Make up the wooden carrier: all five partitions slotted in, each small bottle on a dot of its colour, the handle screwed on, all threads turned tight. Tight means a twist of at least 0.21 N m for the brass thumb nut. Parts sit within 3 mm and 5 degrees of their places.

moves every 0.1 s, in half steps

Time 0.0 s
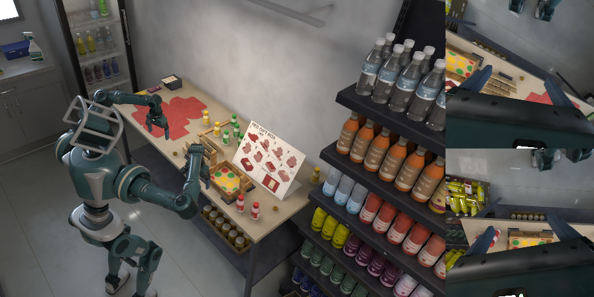C540 R479807547501600500417501555110e472763474 L421790620500600500417500555110e349745640

hold
hold
L505500503502500497500
L512500507502502492500
L521498512504504486500
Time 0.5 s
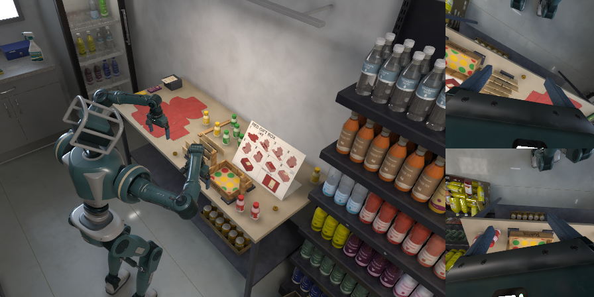C540 R479807547501600500417501555110e472763474 L423790621504600501417503556110e349746641

L528496519507506481500
L535492523510508476500
L544488528511512469500
L551480532514514464500e482498508
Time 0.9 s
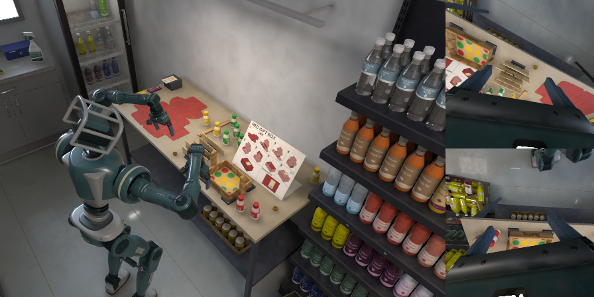C540 R479807547501600500417501555110e472763474 L431788626523597506423515562110e347747642

L555474537519516460500e477496507
L557462540525520457500e475498511
L561450542530524453500e474502513
L561438542536528449500e471502513
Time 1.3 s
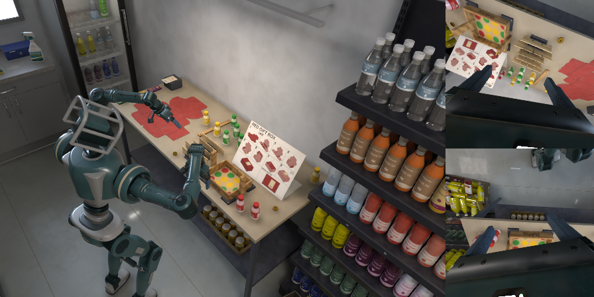C540 R479807547501600500417501555110e472763474 L443780635555582517441524577110e342746644

L556426539545532447500e467502513
L550412534552536447500e464502514
L540404523560540449500e462502513
L528398507569544450500e461502512
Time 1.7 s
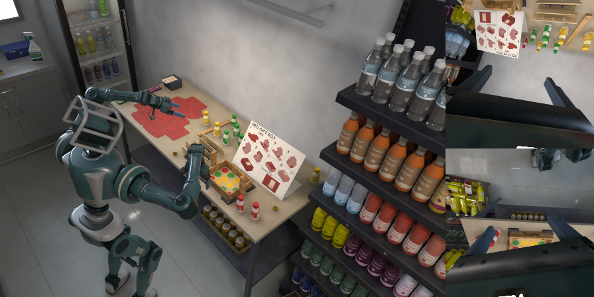C540 R479807547501600500417501555110e472763474 L452764640583552523467511594110e335747647

L515396490577546452500e459502511
L502402469582546455500e459504511
L488416449586548460500e460504509
L477434429590550465500e460504509
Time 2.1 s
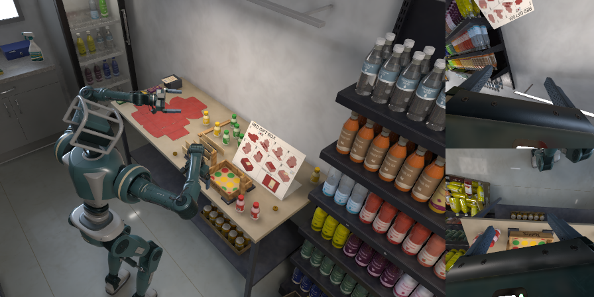C540 R479807547501600500417501555110e472763474 L453742633600507505499453588110e327747649

L464454412591552467500e461504507
L453478398592554470500e462504506
L442506390593558476500
L433536389592558482500
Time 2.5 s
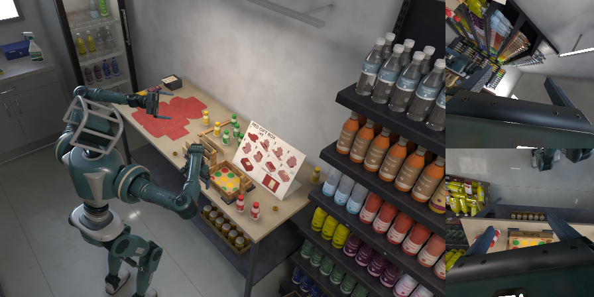C540 R479807547501600500417501555110e472763474 L443738614595495470509411545110e319747650

L422562396589560487500
L414586408586560492500e472502500
L410606429583558500500e474504501
L405622452582556506500e475502499
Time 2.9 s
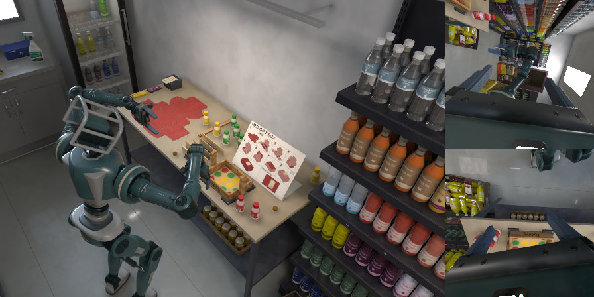C540 R479807547501600500417501555110e472763474 L423759594571525435507404471110e312747650

L404626479579554511500e479498497
L402626501576550517500e479498497
L405618523571546521500e485500498
L408608543568540523500e486498496
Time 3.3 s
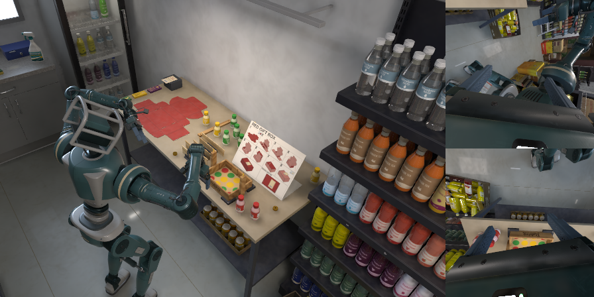C540 R479807547501600500417501555110e472763474 L403784596543566439497434425110e307748650

L413596558565536524500e483498497
L418580566560532524500e486498496
L426564571555526525500e488498497
L433550572549520524500e488498497
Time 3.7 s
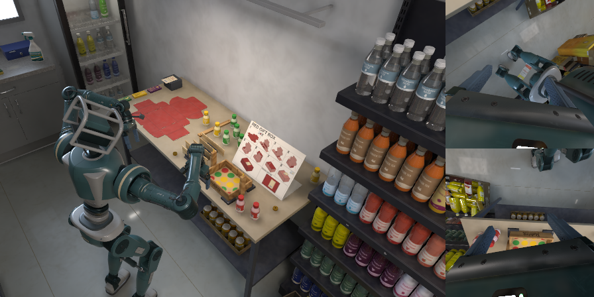C540 R479807547501600500417501555110e472763474 L388799608522590463487465407110e303748649

L442538568543518521500e490498497
L449526563539514520500e492498498
L457516554532510516500e494500499
L465510544526508515500e496500500
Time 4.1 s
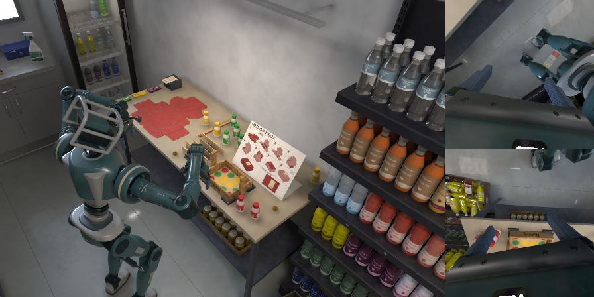C540 R479807547501600500417501555110e472763474 L376805623506599491479492403110e301748649

L473508535521506512500
L483504525514504508500
L490502513507502504500
hold
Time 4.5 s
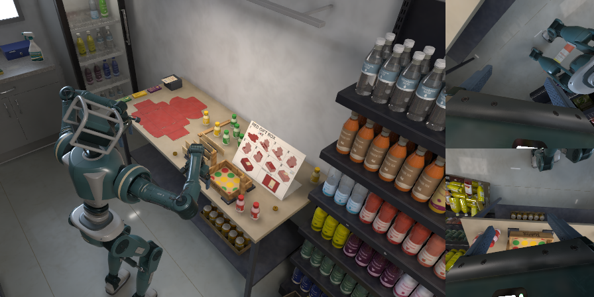C540 R479807547501600500417501555110e472763474 L373806627500600499477499403110e300748649

L499500502502500501500
hold
hold
hold
R500500500500502500500
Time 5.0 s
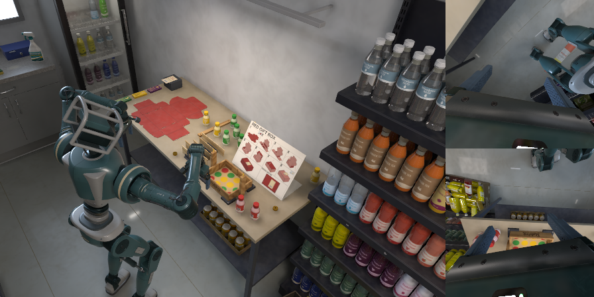C540 R479807547501600500417501555110e472763474 L372806627500600500477500403110e300747648

R499502502502504501500
R500506504502510504500e503510499
R499508506505514507500e504518498
R499510509507518508500e505524499
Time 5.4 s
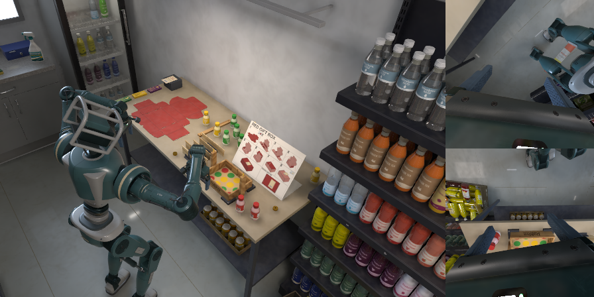C540 R479808548498600502420497560110e472765473 L372806627500600500477500403110e300747648

R498510511506524510500e507526500
R496514514506528513500e510532503
R495516520507530516500e512538507
R494516526507532516500e513536510
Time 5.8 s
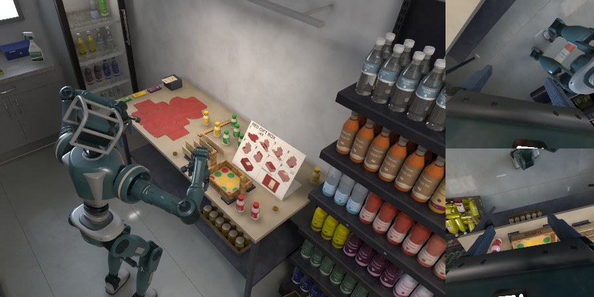C540 R479811552489599509436486576110e474772474 L373806627500600500477500403110e300747649

R491518532506534517500e516536516
R488518537504536521500e517536519
R485516542501538522500e519538527
R481514544499538522500e520538533
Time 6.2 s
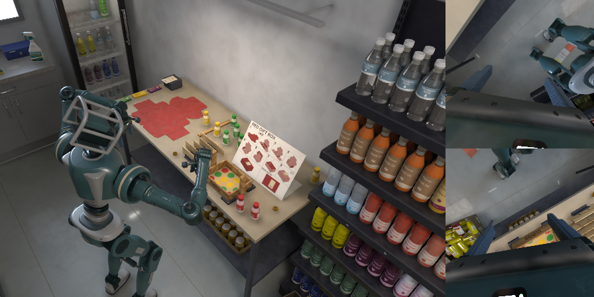C540 R476815560478596516462476589110e478779478 L373806627500600500477500403110e300747649

R480512551497536521500e522530538 Le500500500
R475510555495536520500e524522546
R473504563491538520500e525514556 Le500500500
R471504562485536517500e528506560 L500500500
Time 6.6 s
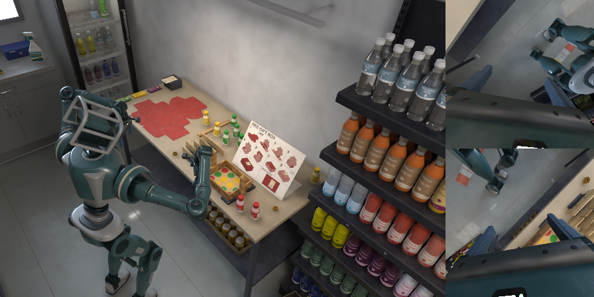C540 R471817572468593518490477597110e483785488 L373806627500600500477500403110e300747649

R474500557484534512500e523496560
R473498554483534509500e520490560
R477494551481536505500e516478560 Le500500500
R480494546480536502500e512468558 Le500500500
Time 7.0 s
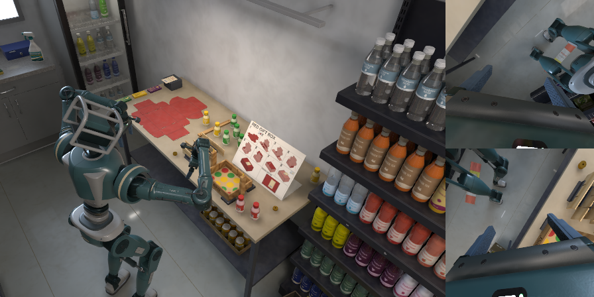C540 R466816583467593514516491598110e487783501 L373806627500600500477500403110e301747648

R484490544480536498500e508462558
R488490537480536495500e504454553
R493488533480538491500e501450547
R500486528482538487500e496448542
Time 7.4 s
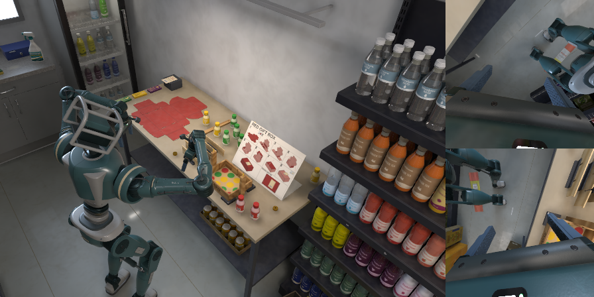C540 R464814591474596508542503591110e488773512 L373806627500600500477500403110e301747648

R506484522483538485500e492444537
R511484518486538485500e489444531
R514482515488536484500e487446527
R516484512489534482500e486450520
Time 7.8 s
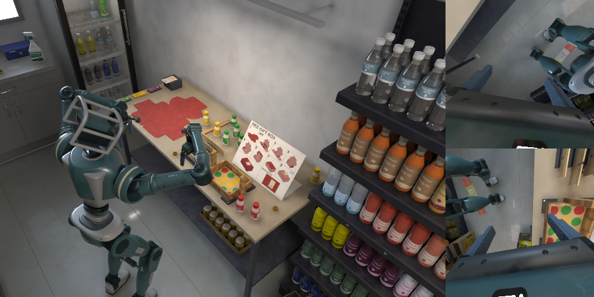C540 R466811594485599504563506578110e486762519 L373806627500600500477500403110e301747648

R518484508491532483500e485454514
R520482505495528485500e485458510
R519484504496524486500e485464505
R515486502497520489500e488472505
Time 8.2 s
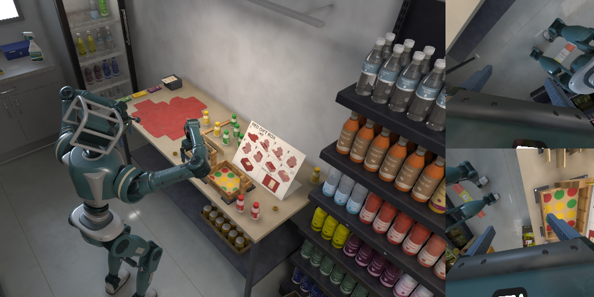C540 R470807595497600501579502561110e483753521 L373806627500600500477500403110e301747648

R512490500498516492500e491478504
R509492501499510495500e495486501
R504496500e497494501
Re498498499
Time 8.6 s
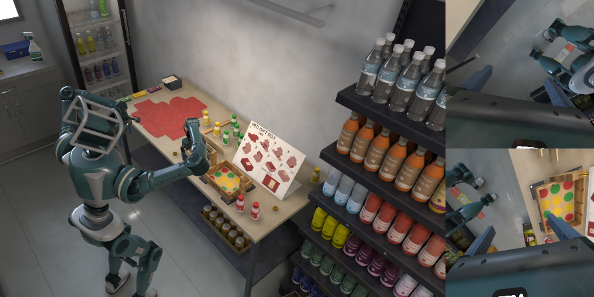C540 R471806596500600500583500556110e482750522 L373806627500600500477500403110e301747648

R500500500500500500500
hold
hold
B501500498
B507499490
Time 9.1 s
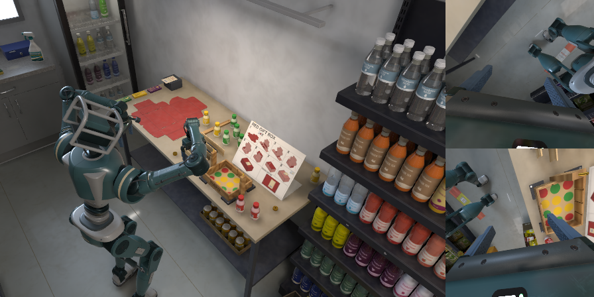C540 R472806595500600500583500555110e482750522 L373806627500600500476500403110e301747649

B516499478
B526497464
B534496451
B541495440
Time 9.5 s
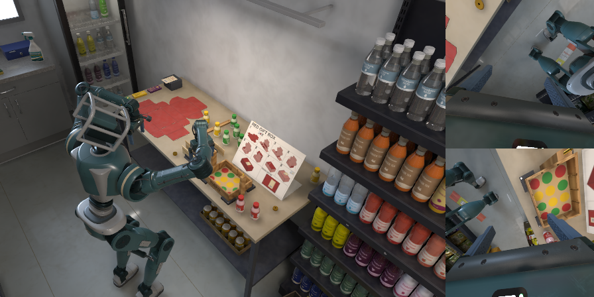C540 R485806590501600500589500546110e486750517 L391806634500600500465500406110e318747661

B546494432
B551493427
B553492423
B553492423
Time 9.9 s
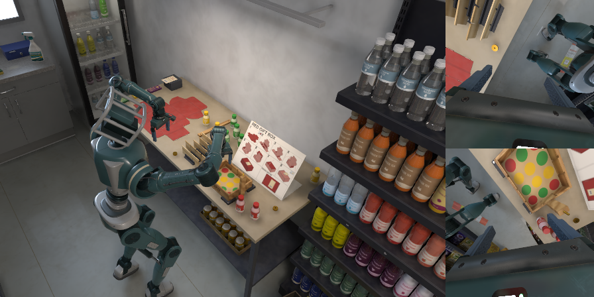C540 R508806577500600500597500525110e493750506 L425806640500600500446500416110e358747682

B552492425
B549493429
B543494436
B537495445
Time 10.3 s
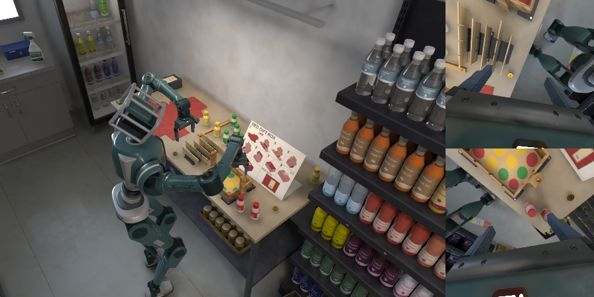C540 R527806561500600500600500505110e497750493 L458806639500600500430500428110e403747693

B530497456
B521498469
B512499482
hold
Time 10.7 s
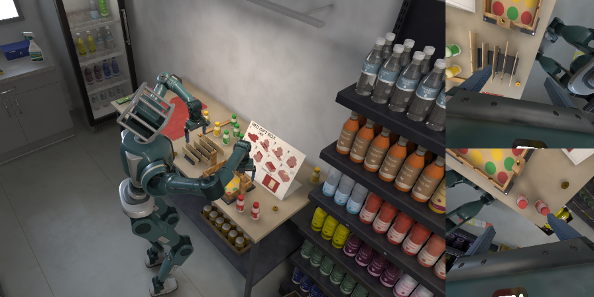C540 R533806553500600500600500497110e498750487 L471806636500600500425500434110e424747695

hold
hold
hold
hold
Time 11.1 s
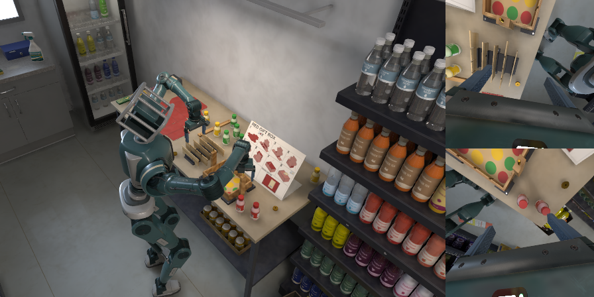C540 R532806553500600500600500497110e498750487 L470806636500600500425500434110e424747695

hold
hold
L497520517500500500460
L496542535500500500460
L496564551500502500460
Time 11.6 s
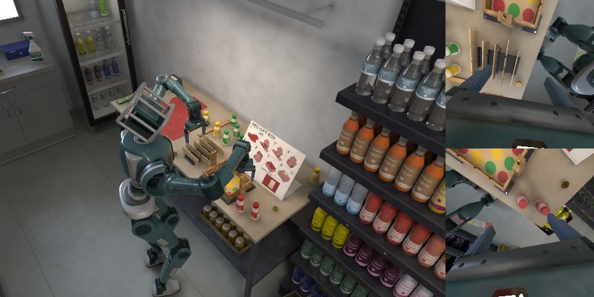C540 R533806553500600500600500497110e498750487 L470810640500600500425500434110e422750698

L495576560
L493584563500502500500
L493586563500502500460e464548525
L494586559500502500460e467542520
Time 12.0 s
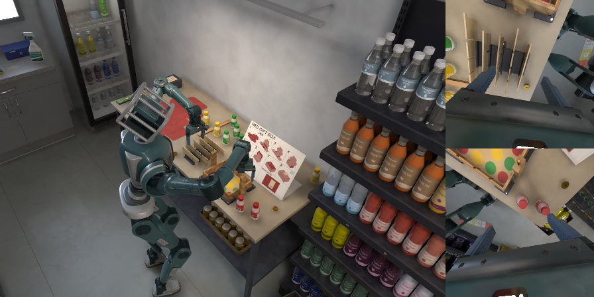C540 R533806553500600500600500497110e498750487 L469825651500600500424500435095e415761704

L495584553501502498460
L497570537501502498460
L498552524500500500460
L498528511500500500463
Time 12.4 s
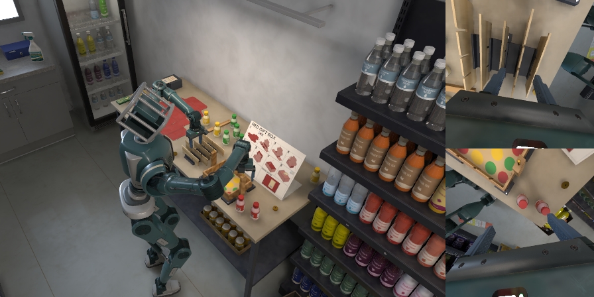C540 R533806553500600500600500497110e498750487 L468842661500600499423500436054e411769707

hold
L501500498
hold
L500502500
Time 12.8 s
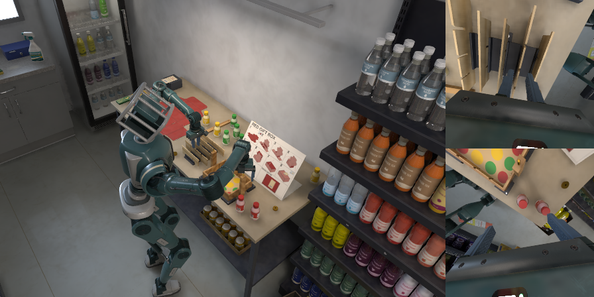C540 R533806553500600500600500497110e498750487 L468843661500600500423500436026e411769707

L500518500
L502536501
L502544501
L499544502
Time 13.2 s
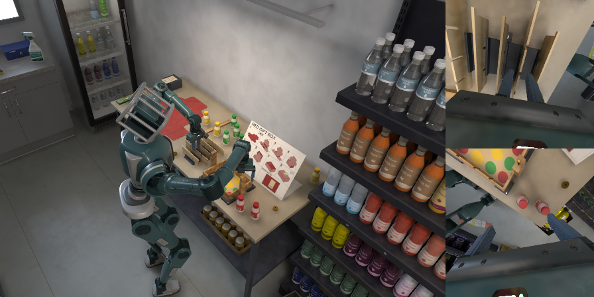C540 R533806553500600500600500497110e498750487 L469849661500600499423500436026e413771707

L499540502
L500536500e513506498
L500522500
hold
